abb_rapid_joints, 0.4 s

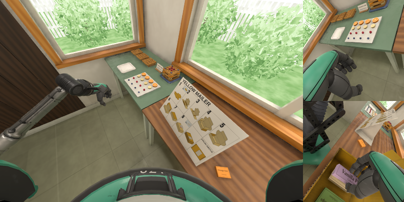R joints -64 2 81 89 99 -101 -117, -167 -508 923, 2 3 -100, 85 53 3, 25, tips 15 25 124, 21 65 126, 4 65 125, -12 58 121, -28 61 109. L joints 15 53 -19 121 41 -73 29, 458 249 1010, 0 -1 -100, -99 14 0, 42, tips 15 -18 124, 21 -75 125, 4 -75 126, -12 -75 121, -28 -78 110. Torso joints 375. Base. Head 0 48. Camera 88 0 1430, 65 0 -76, 0 -100 0
T_ROB_R: MoveAbsJ [-64.1,1.6,80.8,88.5,99.0,-101.1,-117.0], vmax, fine, tool0;
T_ROB_R: g_MoveTo 25.0;
T_ROB_R: Set_thumb [15.1,24.8,124.3];
T_ROB_R: Set_index [21.3,64.5,126.1];
T_ROB_R: Set_middle [4.5,65.1,124.6];
T_ROB_R: Set_ring [-11.9,58.3,120.7];
T_ROB_R: Set_little [-27.7,61.2,109.3];
T_ROB_L: MoveAbsJ [14.8,53.5,-18.6,120.9,40.7,-73.3,29.1], vmax, fine, tool0;
T_ROB_L: g_MoveTo 42.0;
T_ROB_L: Set_thumb [14.7,-18.3,124.1];
T_ROB_L: Set_index [21.1,-75.5,125.4];
T_ROB_L: Set_middle [4.1,-75.1,125.5];
T_ROB_L: Set_ring [-12.3,-75.5,121.2];
T_ROB_L: Set_little [-27.8,-77.8,109.6];
Set_torso [375.3];
Set_base [0.0,0.0,0.0];
Set_head [-0.1,48.0];

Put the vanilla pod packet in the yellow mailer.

T_ROB_R: MoveAbsJ [-63.2,6.7,82.0,74.6,97.5,-99.1,-121.7], vmax, fine, tool0;
T_ROB_R: g_MoveTo 10.0;
T_ROB_R: Set_thumb [17.1,36.7,121.5];
T_ROB_R: Set_index [20.5,55.5,123.6];
T_ROB_R: Set_middle [4.6,63.5,124.1];
T_ROB_R: Set_ring [-11.9,58.1,120.6];
T_ROB_L: MoveAbsJ [14.7,53.5,-18.6,120.7,40.7,-73.1,29.0], vmax, fine, tool0;
T_ROB_L: g_MoveTo 42.3;
T_ROB_L: Set_thumb [14.8,-18.4,124.2];
T_ROB_L: Set_middle [4.1,-75.0,125.5];
T_ROB_L: Set_ring [-12.3,-76.2,121.1];
T_ROB_L: Set_little [-27.9,-77.9,109.6];
Set_base [-0.1,0.0,0.0];
Set_head [-0.2,48.1];
